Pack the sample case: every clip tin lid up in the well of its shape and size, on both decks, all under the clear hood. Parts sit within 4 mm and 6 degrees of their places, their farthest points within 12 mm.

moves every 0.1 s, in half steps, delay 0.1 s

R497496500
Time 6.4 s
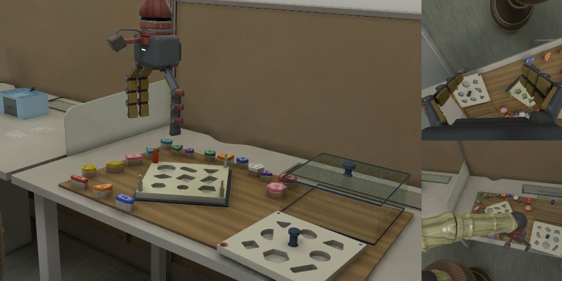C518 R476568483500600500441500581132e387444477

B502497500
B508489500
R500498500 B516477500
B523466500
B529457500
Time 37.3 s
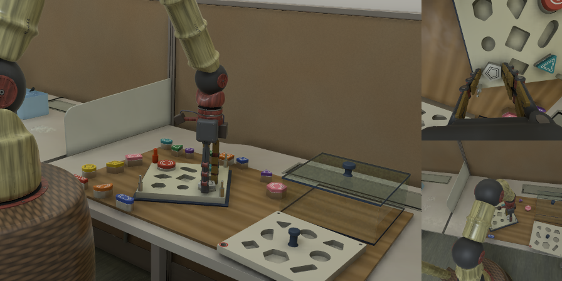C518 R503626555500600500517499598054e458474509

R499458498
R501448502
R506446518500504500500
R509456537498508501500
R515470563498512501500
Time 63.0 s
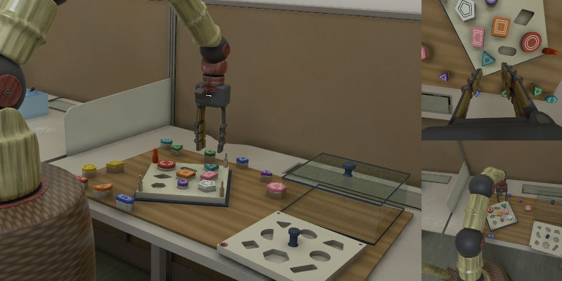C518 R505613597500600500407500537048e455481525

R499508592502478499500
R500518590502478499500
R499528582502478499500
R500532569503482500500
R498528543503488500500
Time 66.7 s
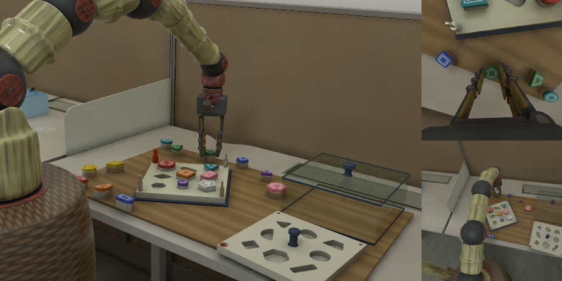C518 R504626625500600500401500514034e457507543

R481448459500490500500
R468444437500486500500
R458454420498482501500
R454470410498478501500
R454486408498476501500
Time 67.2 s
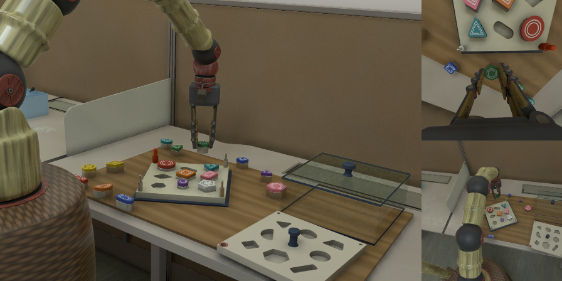C518 R497616611501600501400501502034e453491535

R454496408498476501500
R454496408498476501500
R451496407498476501500
R451496407498478501500
R453496406498478501500
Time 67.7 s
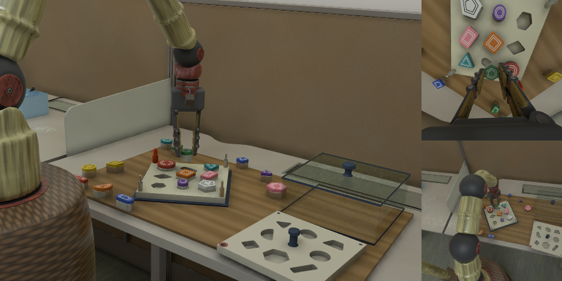C518 R485616587500600501402500481034e446475523

R454496408498476501500
R454500408498476501500
R455506412500478500500
R460514423500482500500
R469518439498486501500
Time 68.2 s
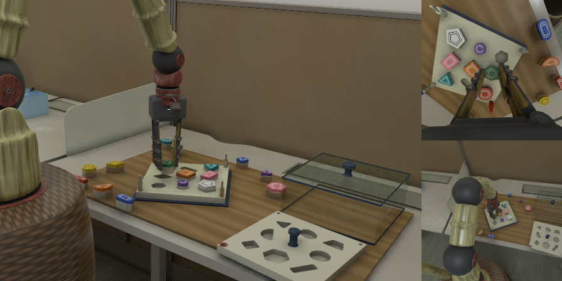C518 R474617565500600501408501461034e440465510

R482520461498490501500
R492516481
R498506494
hold
hold
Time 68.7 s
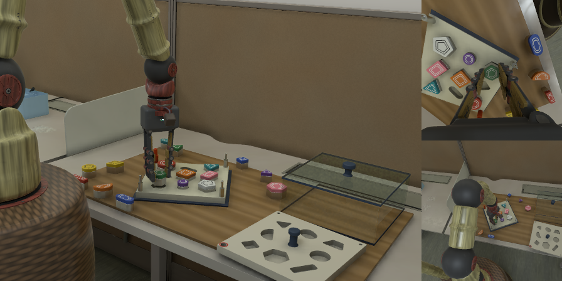C518 R471621558500600501410500456034e440465508

R498496497
R499500498
R499506498
R499508498
R499508498
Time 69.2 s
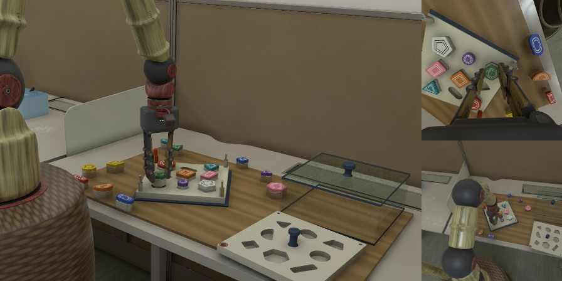C518 R470622558500600501410500456034e440465509

R499508498
R499508496
R499508496
R500508497500500497510
R499504498499500498509
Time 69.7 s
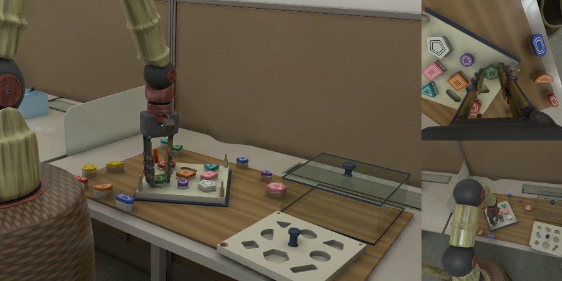C518 R470625558500600501410500456034e441467510

R499500498500500500500
hold
hold
hold
hold
R499498498
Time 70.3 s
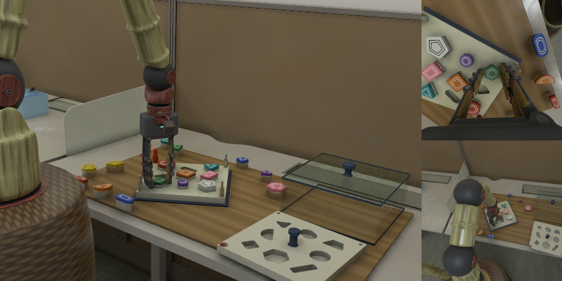C518 R470626558500600500410501456044e441468511

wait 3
R500486497
R500474497
R500458497
R498450497500498500493
R493448490500494500500
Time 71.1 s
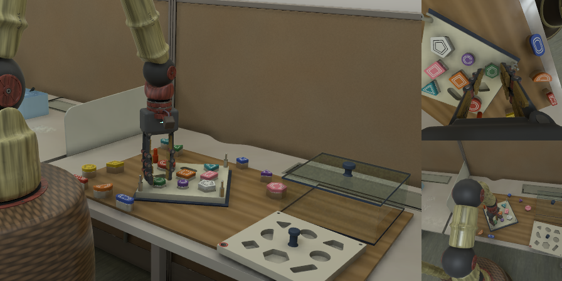C518 R470621558501600501410501456044e438464507

R486454480500490500500
R475468464500482500500
R464482449498474501500
R457492442498468501500
R457496442500468500500
